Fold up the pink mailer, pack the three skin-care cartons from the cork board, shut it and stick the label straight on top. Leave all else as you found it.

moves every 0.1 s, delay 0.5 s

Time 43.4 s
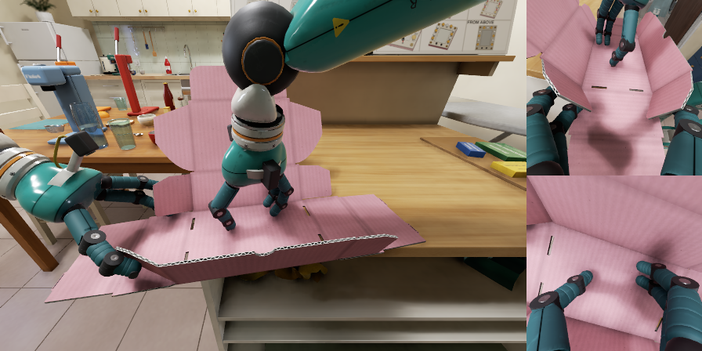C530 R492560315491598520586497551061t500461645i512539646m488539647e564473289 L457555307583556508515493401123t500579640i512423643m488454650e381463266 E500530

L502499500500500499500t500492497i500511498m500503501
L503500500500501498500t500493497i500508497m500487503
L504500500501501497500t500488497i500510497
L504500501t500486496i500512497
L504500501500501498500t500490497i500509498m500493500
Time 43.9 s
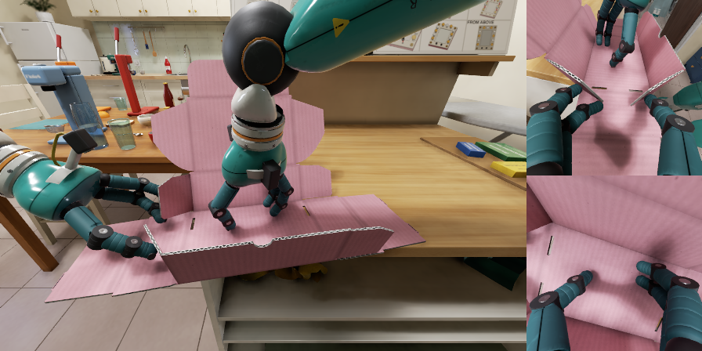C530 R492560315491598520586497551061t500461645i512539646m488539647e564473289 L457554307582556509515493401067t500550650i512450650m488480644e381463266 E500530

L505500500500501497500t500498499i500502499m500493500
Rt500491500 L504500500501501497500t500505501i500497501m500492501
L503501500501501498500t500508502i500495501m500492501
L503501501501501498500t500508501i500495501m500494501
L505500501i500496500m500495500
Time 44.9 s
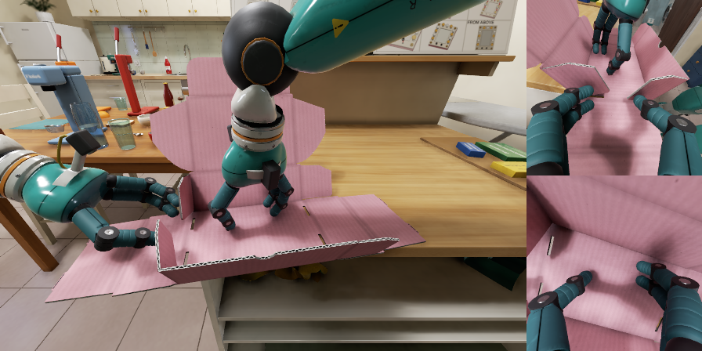C530 R492560315492598520586497551062t500460645i512539646m488539646e564473289 L460553307587549508512494401057t500537645i512463646m488463647e381466266 E500530

L489498500
Rt500493502m500502501 L477499499t500501500i500499500
L475500499
L485501500
Rm500501501 L496501500
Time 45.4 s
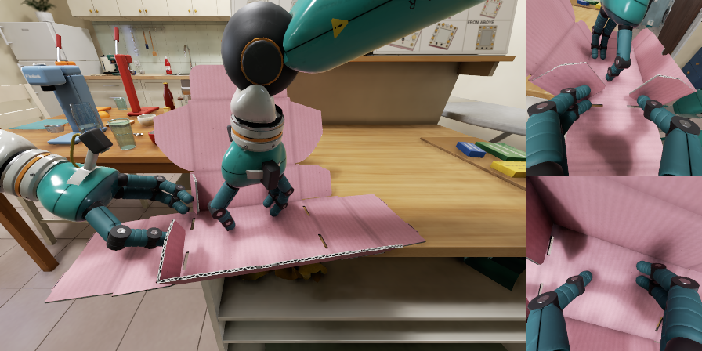C530 R492560315492598520586497551062t500460645i512539646m488539646e564473289 L465553307587549508512494401065t500542645i512459646m488459647e382467268 E500530

hold
hold
Rm500501500
hold
Rt500493500
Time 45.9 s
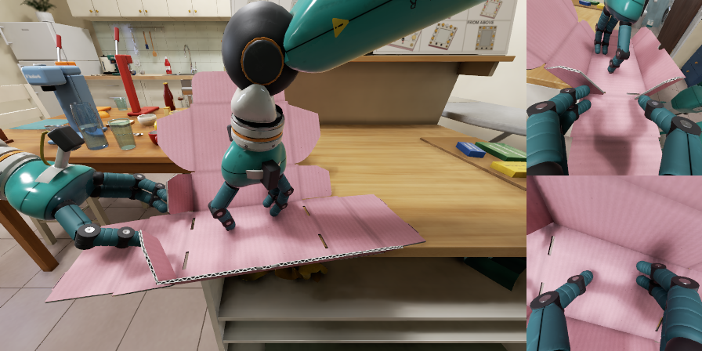C530 R492560315491598520586497551061t500461646i512539646m488540647e564473289 L456552307587549508512494401067t500543645i512458646m488459647e379465265 E500530

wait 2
R500491498 L494501495m500499499
R500473498500500499500 L489501490t500501500i500499500m500498499
R500453501500497501500t500500501 L484494491t500502500i500498500m500497500
R504447500499493504500t500504500m500499500 L483487494501500500500t500497500i500503500m500503500
R521455501498484509500t500505500 L491481496506500501500t500491500i500507500m500507500
R539470502497476514500t500504499 L500477497511499503500t500497500i500503500m500503500
R551486503498473517500 L510474499507493510500t500492500i500506500m500506500
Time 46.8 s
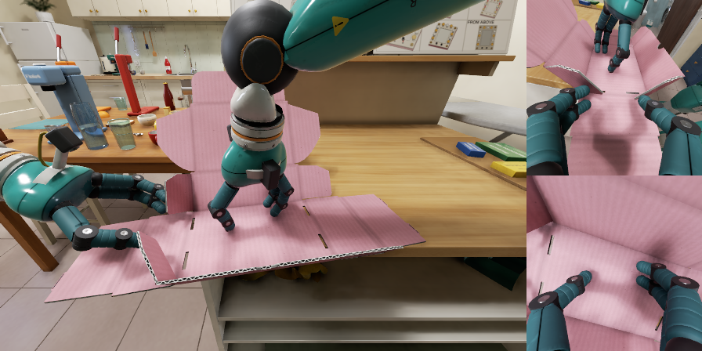C530 R492559315492598520586497551063t500459645i512539646m488539647e564472289 L456552306587549508512494401067t500543645i512458646m488459647e378465264 E500530

R555497503499474518500 L518471501499486516500t500502500i500499500m500499500
R555503503501475519500e563530461 L524472503494480517500
R555504503504475519500e554543459 L527476504493477517500m500498500
R554510504506476519500e542553459 L530484506491474517500e534465522
R552519504507477520500e526557464 L533493507490471517500e535486530
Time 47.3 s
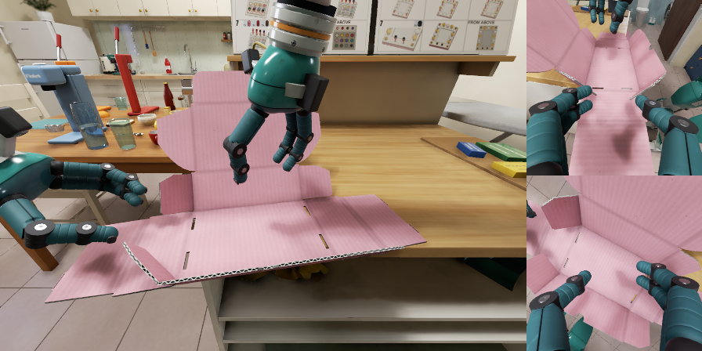C530 R500535315476596515573508568064t500459646i512539646m488539647e583461284 L450545302586549513513503401059t500538645i512462646m488462646e372459255 E500530

R545531505509477522500e511562470 L536499506488469516500e544496540
R534545506511478524500e494562483 L537504507487468514500
R518550504509483520500 L537508510487467514500
R501538502506491512500e481539498 L537508512488467514500
R493524499503496504500e484530497 L533515509487473512500
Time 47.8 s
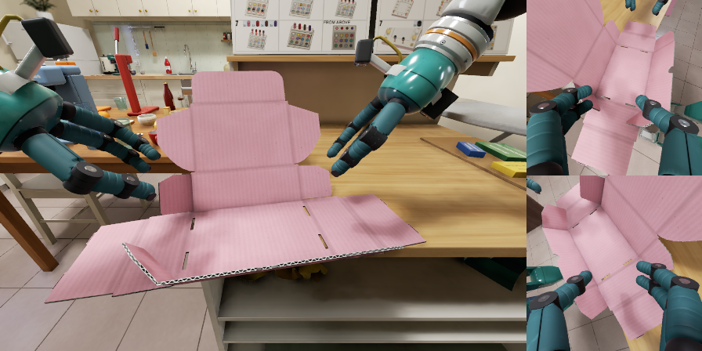C530 R528535316441581500529521593062t500460645i512539646m488539647e614480264 L462532305559573534547504412061t500540645i512461646m488461646e381437257 E500530

R495511499e492516498 L525525506485483507500
L515533504488492502500
R499501500 L507537503494498500500
L503533503
L501527502
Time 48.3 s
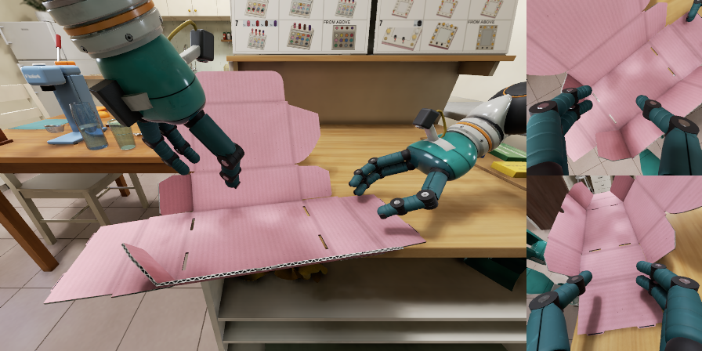C530 R542552318419557489493510599062t500460645i512539646m488539647e612508255 L479533308518591537585504447061t500540645i512461646m488461646e415433277 E500530

L500520501
L500518500
L500518499
L500518500
L500513500
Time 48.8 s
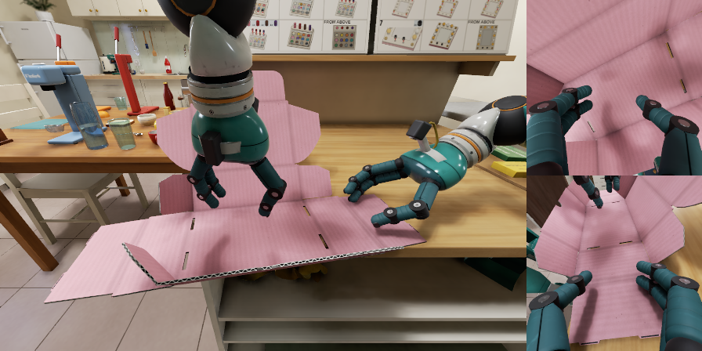C530 R541556318418556488491508599062t500460645i512539646m488539647e610511255 L489550311503598521594505466061t500540645i512461646m488461646e431446286 E500530

L498512500t500502501
hold
Lt500503502m500501501
Lt500504502
hold
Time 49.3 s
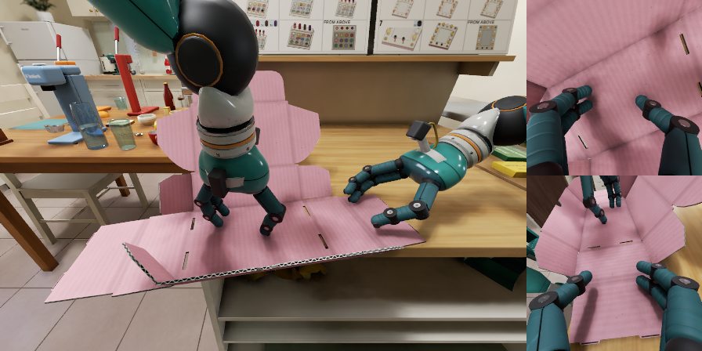C530 R541556318418556488491508599062t500460645i512539646m488539647e610511255 L489559311504598522594504466060t500538645i512461646m488461646e433452288 E500530

Lt500505502
R501498503 Lm500501502
R501498504 Lt500506502m500502502
hold
Lt500506502
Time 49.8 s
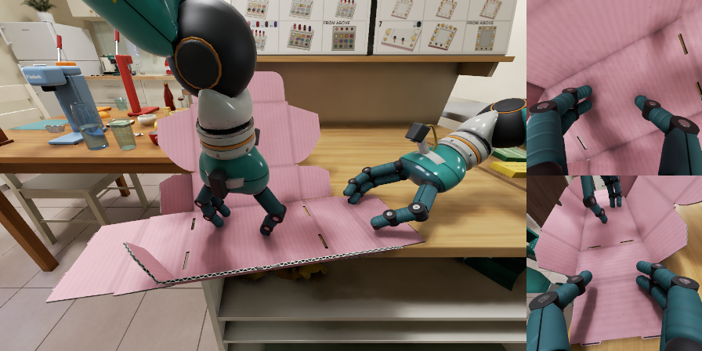C530 R541557318418556488491508599062t500460645i512539646m488539647e610512255 L489559312505598521594503466060t500538645i512461646m488460646e432453288 E500530

hold
Lt500507501
Rt500492501i500508501m500508501 Lt500507501
Rt500471499i500529499m500527499
Rt500451490i500545493m500549490 Lt500507501
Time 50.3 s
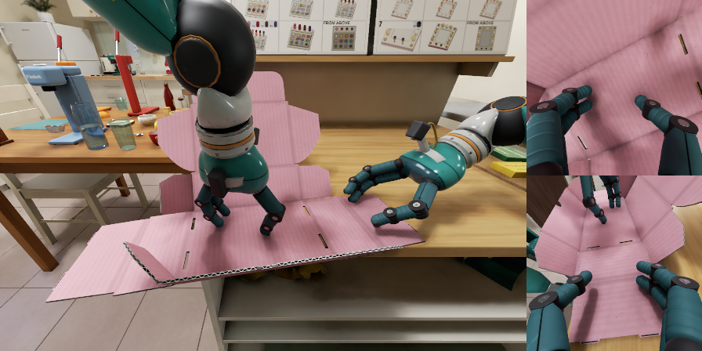C530 R541556319418556488491508599062t500460645i512539646m488539647e610512255 L489559312505598521594503466060t500538646i512461646m488461647e432452288 E500530

Rt500449481i500553482m500551483 Lm500500501
Rt500463481i500538483m500537484 Lt500507501
R500500501i500523486m500521487 Lt500508501
Rt500491493m500510493
Rt500496496 Lm500499501
Rt500498497 L499513500
Lt500508501
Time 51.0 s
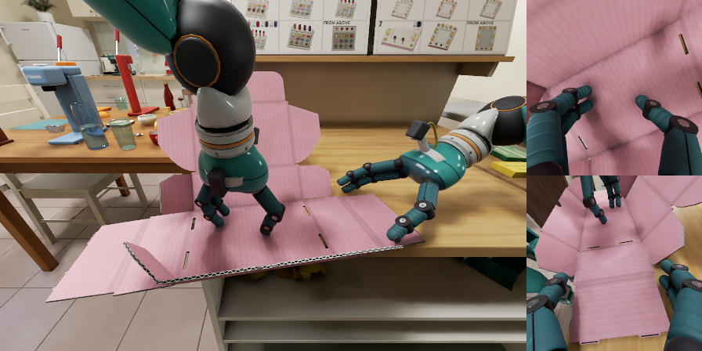C530 R541556319418556488491508599126t500417639i512580642m488581641e610511255 L489559312505598522594503466060t500539645i512461646m488462647e432452288 E500530

R495502501t500499499
R490503500
R487504500 Lt500509501m500498501
R487504500
R485502499
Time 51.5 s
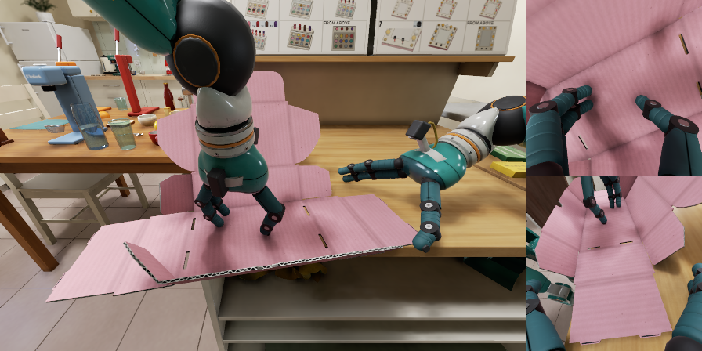C530 R541556319418556488491508599126t500398626i512602629m488602629e610511255 L489559312505598522594503466061t500539645i512461646m488462647e432452288 E500530

R483501498t500504503i500496502m500496502
R480500499t500513511i500487509m500487509
R481500499t500507506i500487508m500487508 Lt500510501
R491499500t500498498i500502498m500487508
Ri500506496m500491506
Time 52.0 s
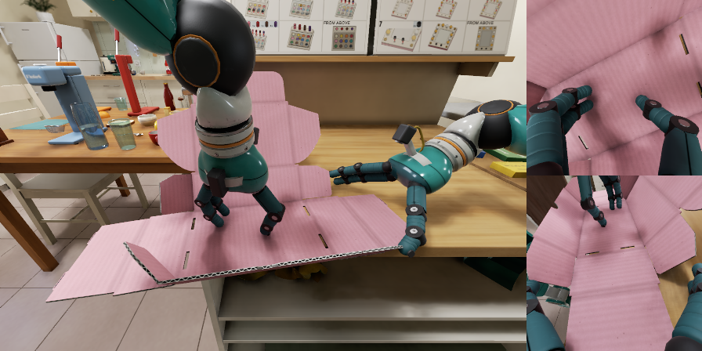C530 R536558318418556488491508599126t500398625i512602629m488602629e609513256 L489559312505598522594503466061t500539645i512461646m488462647e432452288 E500530

R499499501m500487508 Lm500497500
Rm500489507
R501498502m500488506
Rm500489504 Lm500497501
R501499501m500489502
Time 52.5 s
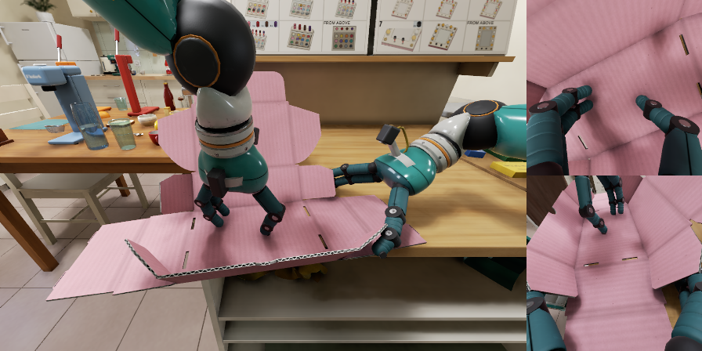C530 R529557317418556488491508599126t500402629i512595633m488588638e607514257 L489559312504598522594503465061t500540645i512461646m488462647e432452288 E500530

R500499501m500487501
R500499501500500500500t500503502i500498502m500499501 Lt500509502
R501499501t500505504i500496503m500501501
R501499501t500507506i500495504m500502501
Rt500504504m500498501
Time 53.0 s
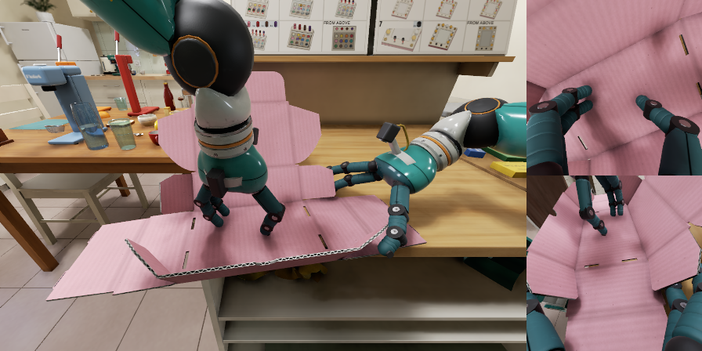C530 R529556317418556488491508599126t500398626i512600630m488572646e607514257 L489559312505598521594503465061t500540645i512461646m488461646e432452288 E500530

R500499502t500502502m500496501 Lt500509501
R500499502i500498501m500496500 Lm500497502
R500499501i500498501
R500499501i500498501 Lm500496502
R500499501t500502501i500498501m500498500 Lt500508501
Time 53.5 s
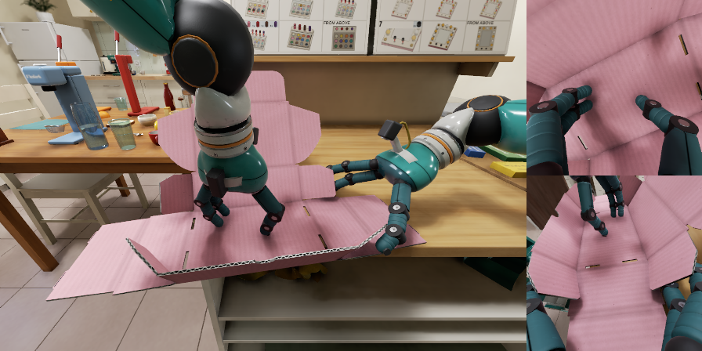C530 R529556317418556488491508599126t500403629i512597633m488568648e608513257 L489559312505598521594503465061t500539645i512461646m488461646e432452288 E500530

R500499502i500497502m500497501
R501499502t500503502i500497502m500496501
R501499501i500497502m500495501
R499499501500500501500t500502502i500497501m500495501
R497500500500499502500t500505504i500494503m500492501
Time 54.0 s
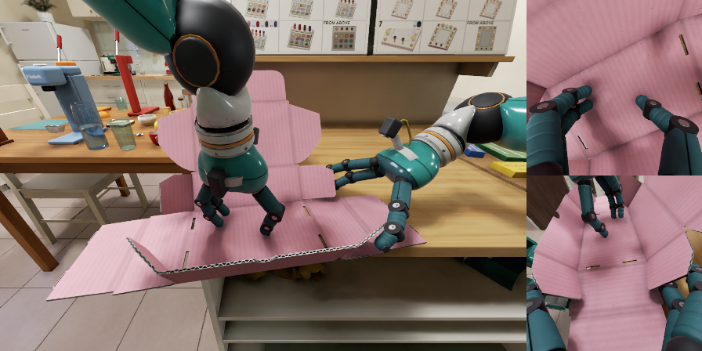C530 R529555317418556488491508599126t500403630i512594635m488565648e608513257 L489559312505598522594503465061t500539645i512461646m488462647e432452288 E500530

R496500500500499503500t500505504i500494502m500492501
R496501500500499503500t500506504i500495502m500492501 Lm500496501
R496502500t500503502m500495500
R495502500500500502500t500500501i500502499m500500499
R495501500500500503500
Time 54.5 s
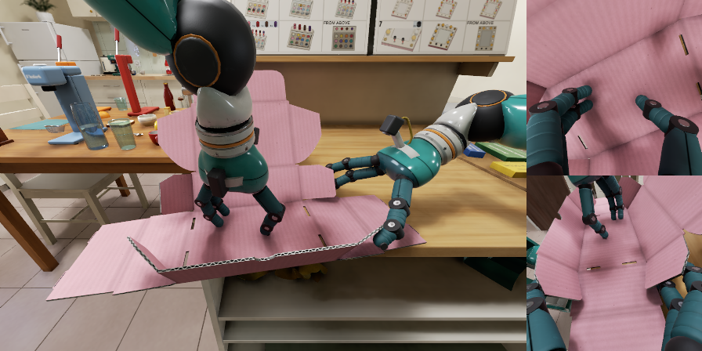C530 R529554317418555488491508599126t500406632i512589637m488562648e608513257 L489559312504598522594503465061t500539645i512461646m488461647e432452288 E500530

R495501500500499503500t500501501i500502500m500500499 Lm500495500
R495501500500499502500t500503502i500499501m500498500
R494501500500499502500t500505503i500497502m500496500
R490501499499500502500
R485502497498501501500 Lm500496501
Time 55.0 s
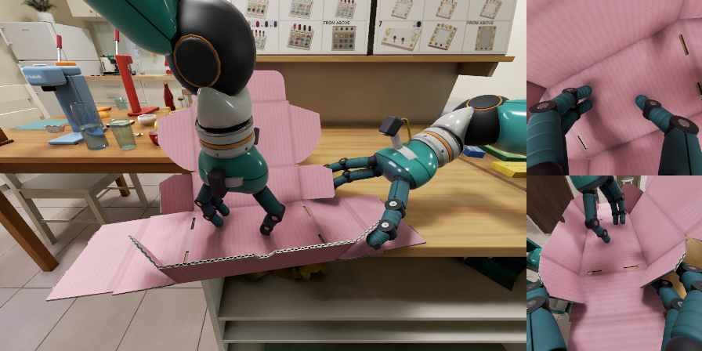C530 R527553316415552487489507599126t500409635i512585639m488557648e607514257 L489559312504598522594503465061t500539645i512461646m488461647e432452288 E500530

R483502497498501500500t500503502i500498501m500497500
R482501497498501500500t500505503i500498501
R481501497498501500500t500506503
R480501496498500500500t500508505i500492505m500495500 Lt500509501
R482501497t500508505i500488507m500495500
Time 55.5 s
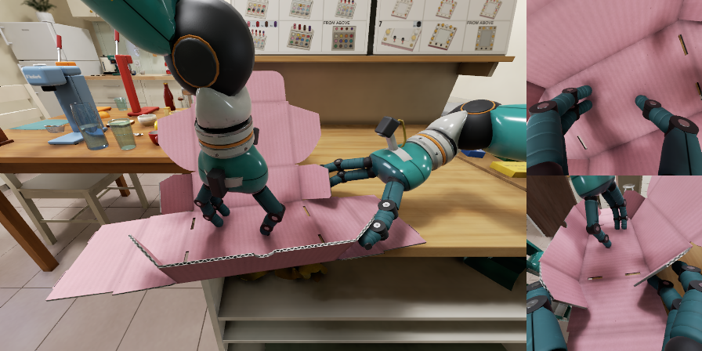C530 R524553316414549486488507599126t500411636i512584640m488556647e606516257 L489559312505598521594503465061t500539645i512461646m488461646e432452288 E500530

R486502498501497500500t500510506i500484510m500492500 Lt500510501m500498501
R491503500502498500500t500509506i500487507m500493500 Lm500499501
R493504500502498500500t500508505m500494500 Lt500510501
R491505501i500494503
R489505502502499500500 Lt500511501
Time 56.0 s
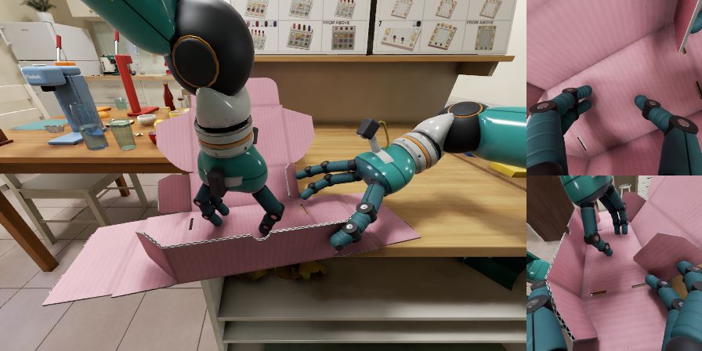C530 R518553314413549488492510599126t500416639i512589637m488553647e604517257 L489559312505598522594503466060t500538645i512461646m488459646e432452288 E500530

Rt500508503 Lm500500501
hold
R497505503 Lt500512501m500501501
R503503504500502500500
R509502505499503500500i500499500 Lm500501501
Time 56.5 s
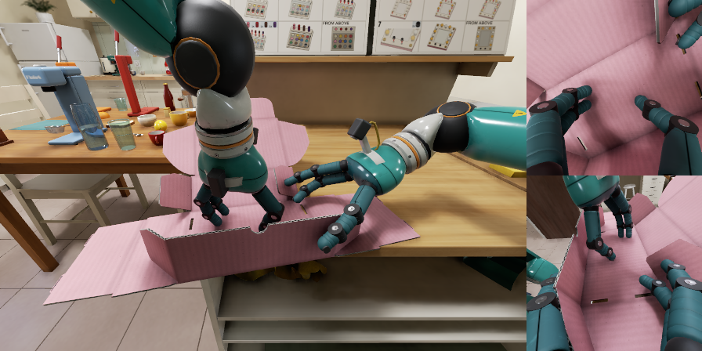C530 R514553313414549485488508599121t500420643i512573647m488544647e602518258 L489559312504597522594503466060t500538645i512461646m488459647e432453288 E500530

R513501506
R515499506499501500500 Lt500510502
R515498505498501500500t500508503i500496500m500495499
R515498504498501499500
R515500503498501499500t500507502i500495500m500494499 L499511498m500500501
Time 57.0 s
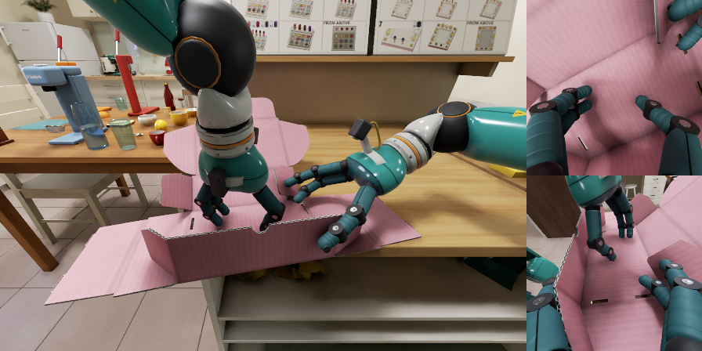C530 R514553313414549485487508599118t500423644i512571648m488543647e602518258 L489559312504597522594504466061t500539645i512461646m488460646e432453288 E500530

R512506503t500508501i500495500m500495500 L500497498
R508514502t500509501i500495500m500494500 L500479498m500500501e499482495
R503516501t500509501i500494500m500494500 L500457501501502499500t500503500e490468489
R500514499t500509500i500493500m500499500 L498446499502505496500t500494499m500500499e477463484
R499511498t500510500i500492500 L485452495503512490500t500492499m500500499e451472479
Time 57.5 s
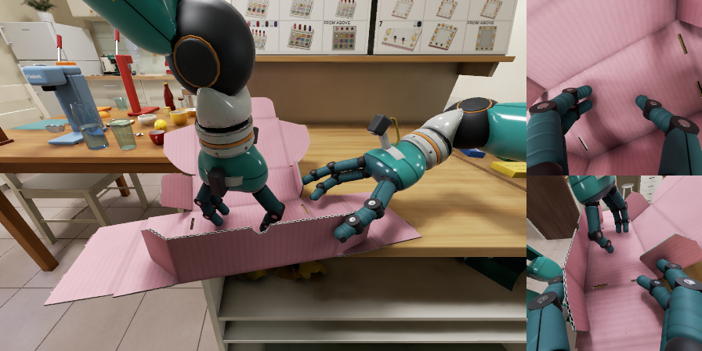C530 R522552314414549486490510599107t500430647i512567648m488540646e606516257 L489559312505597522594503466061t500539645i512461646m488461647e432452288 E500530

Rt500504498i500500499m500510501 L471460493505519484500t500493499e426482471
Rt500497498i500494499 L474478494504515487500
R499500500500500500500i500493499m500509501 L499500501500500500500
Ri500491499
Ri500491500 L508504502
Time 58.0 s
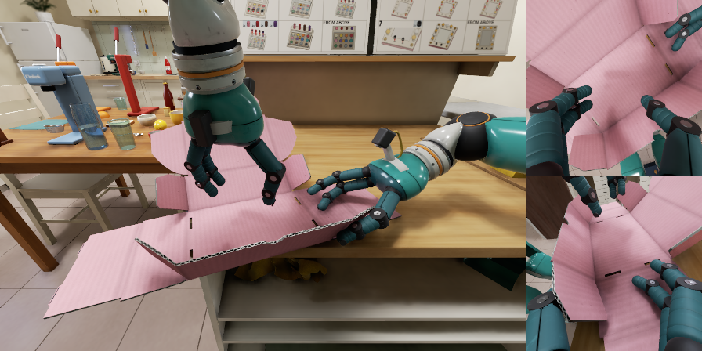C530 R525557315414549486490510599089t500440648i512559648m488533646e605517255 L488543311507597523593502463069t500547646i512461646m488461647e426441283 E500530

Rt500519500i500496500m500494499
Rt500531498i500489500m500485498
Rt500538496i500484499m500474495
Rt500528495i500483498m500484497
R500503500t500492501i500502500m500512502 L488500497502505495500e482497490
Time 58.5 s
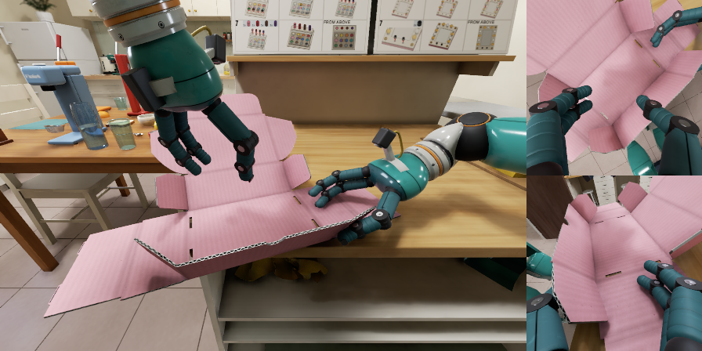C530 R525557315413548487490509599088t500440646i512548647m488541647e604518255 L483533310522594525587493450062t500540645i512461646m488461647e410437277 E500530

R499505499499500500500t500480502i500510500m500522503 L465496490506515487500e444501471
R498506497 L450494486508520482500e423509455
R498507497499501499500 L456499486508516485500e437514458
Rt500497500m500511501 L470499492507511489500
R501507500498500500500m500511501 L476501494506509491500
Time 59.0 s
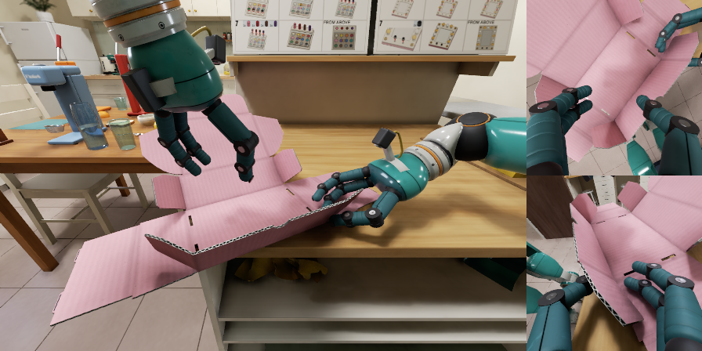C530 R525557315414548487490510599031t500478642i512531646m488521643e605518255 L483533310523594525586493449062t500540645i512461646m488461647e411437277 E500530

Rm500512501 L476501495506509491500e467520469
Rm500514501 L478504494506509492500e468528470
Rm500515501 L482510495507508493500e474530475
Rm500516501 L486514495507507493500
Rm500517501 L488515496507506493500
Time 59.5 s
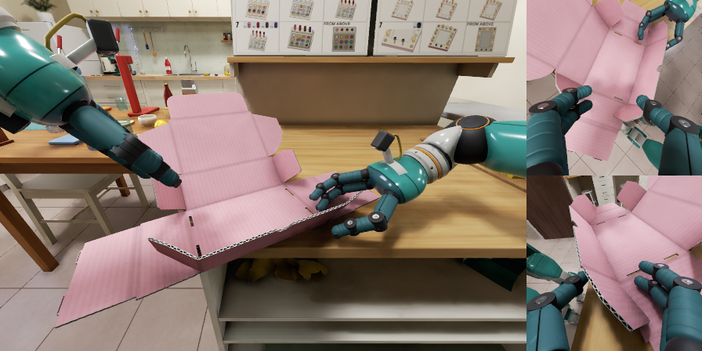C530 R524558315413548487491509599066t500456645i512542646m488536645e605518255 L463531305552581528566483427062t500540645i512461646m488461647e382440259 E500530

Rm500519501 L487515495507506493500
Rm500520501 L487515495507507493500
Rm500521501 L491516496507506494500
Rm500521501 L498518498507505494500
L502519499506504494500
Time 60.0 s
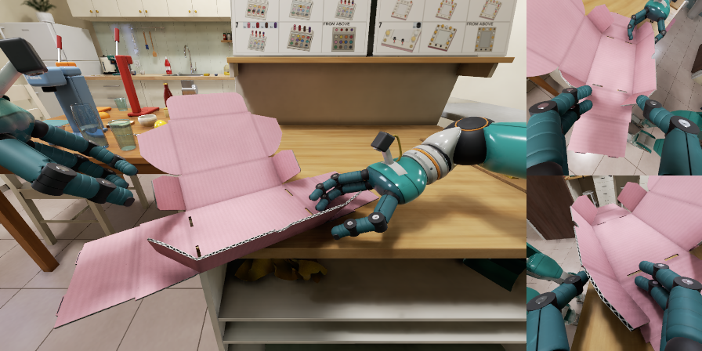C530 R524558315413548487490510599067t500456645i512542646m488537645e604519255 L454535302565570529554484417062t500540645i512461646m488461647e367454245 E500530

Rm500519500 L501519498506504495500
R500508500 L501518498506504495500
L501519498506504494500
L502521499505503495500e501554478
L505524501e505545486
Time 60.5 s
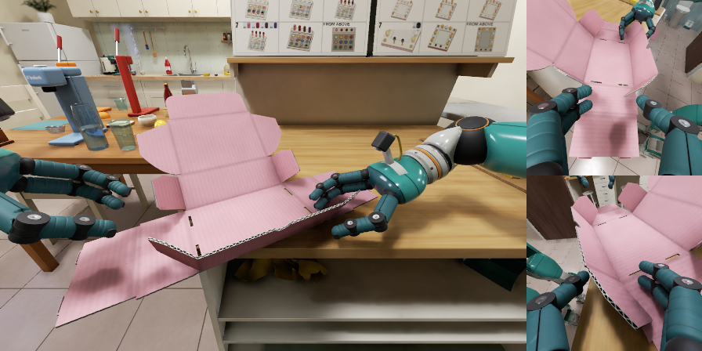C530 R524558315413548487490509599070t500456645i512542646m488542647e604519255 L449544300577557530543489410062t500540645i512461646m488461647e361470236 E500530

L508521502e507531495
Rm500517499 L505510503
L502504501
hold
Rm500514498 L500500501
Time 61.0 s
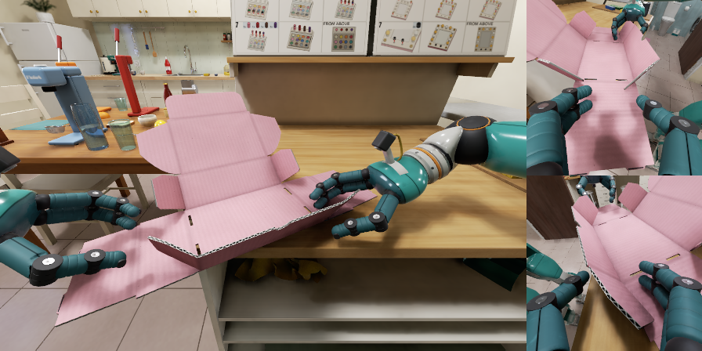C530 R524557315413548487491509599070t500456645i512542646m488543647e605518255 L450554298583547529536495407062t500540645i512461646m488461647e360492228 E500530

Rm500513499
Rm500512499
L500500502
Rm500511500
Rm500510500
Rm500509500
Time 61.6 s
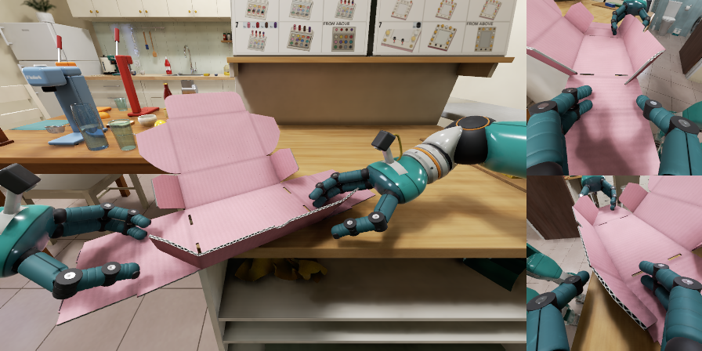C530 R524558315413548487490509599072t500456645i512542646m488546646e605519255 L452558299583547530536495407062t500540645i512461646m488461647e362500227 E500530

hold
Rm500508500 Lt500503500i500497500m500497500
Lt500511500i500488500m500488500
Rm500507500 Lt500520500i500480500m500480500
Lt500523500i500479500m500475500
Rm500506500 Lt500525500i500477500m500477500
Rm500506501 Lt500528494i500475495m500475494
Lt500527488i500469487m500472487
Rm500505501 Lt500528481i500468482m500469482
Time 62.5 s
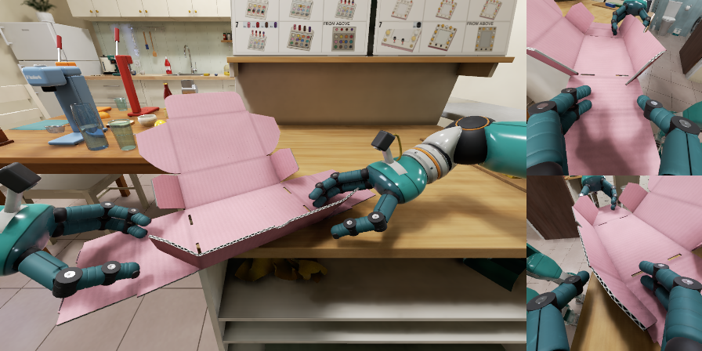C530 R524558315413547487490509599071t500456645i512542646m488546646e604519255 L452558299583547530536495407064t500541645i512460646m488460647e362500227 E500530

Lt500521484
Rm500505501
Lt500505495
Rm500504501 L499500501t500497502i500504503m500504503
L499494501t500488510i500513509m500513509
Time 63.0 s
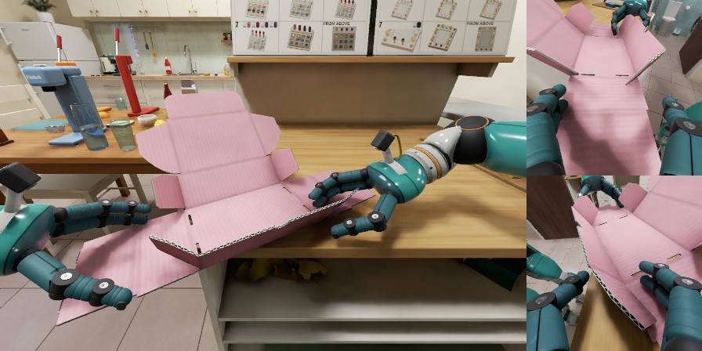C530 R524558315413548487490509599071t500456645i512542646m488545646e604519255 L452558299583547530536495407126t500582642i512422643m488421643e362500227 E500530

L498486501t500488510e497495496
Rm500504500 L497480502498499501500t500487510i500511507m500511507e496490496
L496477501496498503500t500487509i500507504m500507504e495481500
Rm500503500 L499474503491495506500t500488508i500513507m500513507e495463512
Rm500503501 L503475503486491509500t500489507i500514507m500514507e497452520
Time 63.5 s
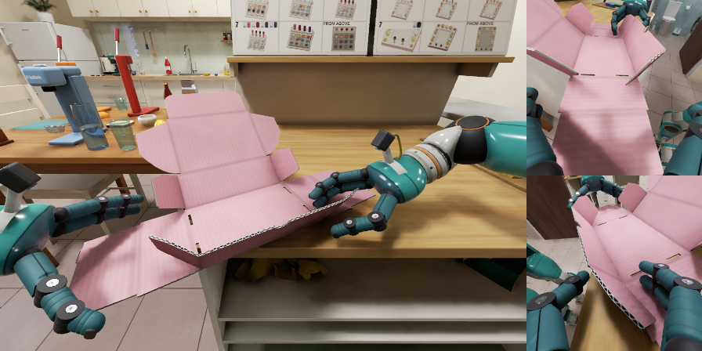C530 R524558315413548488491509599071t500456645i512542646m488545647e604519255 L451558299583547530536495407126t500602626i512400630m488400630e362500227 E500530

Rm500502501 L506476505485489510500t500489504i500512506m500512506e502454524
L508479506486489509500t500490502i500510503m500510503
Rm500502501 L512481507486488510500t500493501i500510502m500510502
L515482509486486511500t500498501i500514501m500514501
L518483511487485511500t500499500i500513500m500513500
